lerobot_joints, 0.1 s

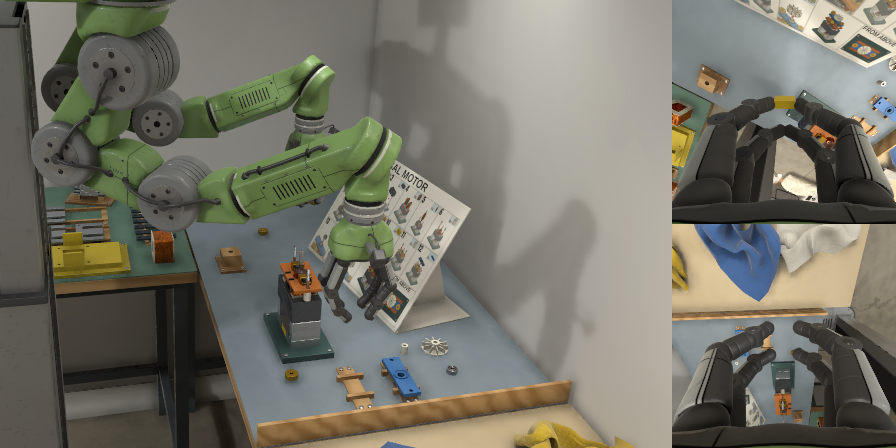R joints 30 -34 95 57 106 163 -104, 391 -376 1075, 0 0 -100, -100 0 0, 20, tips 18 -18 147, 18 18 146, -18 18 147, -18 -18 147. L joints -12 -31 90 55 118 149 -108, 444 122 1042, 0 1 -100, 53 -85 -1, 19, tips 18 18 146, 18 -17 146, -18 -4 146, -18 7 146. Torso joints 820. Base. Camera 18 -1387 1703, 28 86 -42, 96 -28 7
{"right_j1.pos": 29.9, "right_j2.pos": -34.0, "right_j3.pos": 95.0, "right_j4.pos": 56.8, "right_j5.pos": 106.2, "right_j6.pos": 163.4, "right_j7.pos": -103.9, "right_grip.pos": 16, "right_thumb_x.pos": 18.3, "right_thumb_y.pos": -18.0, "right_thumb_z.pos": 146.7, "right_index_x.pos": 18.4, "right_index_y.pos": 18.0, "right_index_z.pos": 146.4, "right_middle_x.pos": -18.4, "right_middle_y.pos": 18.0, "right_middle_z.pos": 146.8, "right_ring_x.pos": -18.4, "right_ring_y.pos": -18.0, "right_ring_z.pos": 146.8, "left_j1.pos": -12.1, "left_j2.pos": -31.3, "left_j3.pos": 89.9, "left_j4.pos": 54.8, "left_j5.pos": 118.2, "left_j6.pos": 149.2, "left_j7.pos": -107.6, "left_grip.pos": 15, "left_thumb_x.pos": 18.2, "left_thumb_y.pos": 17.6, "left_thumb_z.pos": 146.4, "left_index_x.pos": 18.4, "left_index_y.pos": -17.0, "left_index_z.pos": 146.3, "left_middle_x.pos": -18.4, "left_middle_y.pos": -3.9, "left_middle_z.pos": 146.1, "left_ring_x.pos": -18.4, "left_ring_y.pos": 6.9, "left_ring_z.pos": 146.0, "t1.pos": 820.4, "forward.pos": 0.0, "left.pos": 0.0, "turn_left.pos": 0.0}

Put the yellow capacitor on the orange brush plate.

{"right_j1.pos": 29.9, "right_j2.pos": -33.9, "right_j3.pos": 94.9, "right_j4.pos": 56.8, "right_j5.pos": 106.3, "right_j6.pos": 163.5, "right_j7.pos": -103.9, "right_grip.pos": 16, "right_thumb_x.pos": 18.3, "right_thumb_y.pos": -18.2, "right_thumb_z.pos": 146.8, "right_index_x.pos": 18.4, "right_index_y.pos": 18.0, "right_index_z.pos": 146.8, "right_middle_x.pos": -18.4, "right_middle_y.pos": 18.3, "right_middle_z.pos": 146.9, "right_ring_x.pos": -18.4, "right_ring_y.pos": -18.3, "right_ring_z.pos": 146.9, "left_j1.pos": -19.3, "left_j2.pos": -34.4, "left_j3.pos": 91.5, "left_j4.pos": 56.2, "left_j5.pos": 118.6, "left_j6.pos": 149.7, "left_j7.pos": -109.4, "left_grip.pos": 3, "left_thumb_x.pos": 18.2, "left_thumb_y.pos": 5.8, "left_thumb_z.pos": 141.7, "left_index_x.pos": 16.4, "left_index_y.pos": 0.0, "left_index_z.pos": 139.3, "left_middle_x.pos": -18.4, "left_middle_y.pos": 12.4, "left_middle_z.pos": 137.8, "left_ring_x.pos": -18.4, "left_ring_y.pos": -8.3, "left_ring_z.pos": 137.9, "t1.pos": 820.5, "forward.pos": -0.1, "left.pos": 0.0, "turn_left.pos": 0.0}
